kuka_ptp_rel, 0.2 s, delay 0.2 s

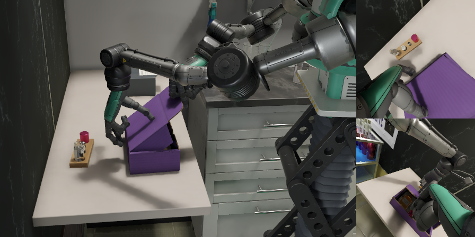R joints 35 44 -59 129 28 -67 44, 382 -22 162, 5 13 -99, 87 49 11, 0, tips 21 44 81, 18 43 123, 6 44 73, -10 40 66, -22 39 60. L joints 59 -2 -50 43 42 -93 42, 514 3 96, -63 -9 -77, -76 -12 64, 96, tips 15 8 123, 24 -106 124, 6 -106 126, -10 -40 66, -21 -39 60. Torso joints 401. Base. Camera 347 1094 660, 4 -90 -44, -100 -5 2

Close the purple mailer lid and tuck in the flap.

R: PTP_REL {A1 -2.65, A2 -0.20, A3 -0.67, A4 -1.48, A5 -5.71, A6 3.91, A7 1.33}
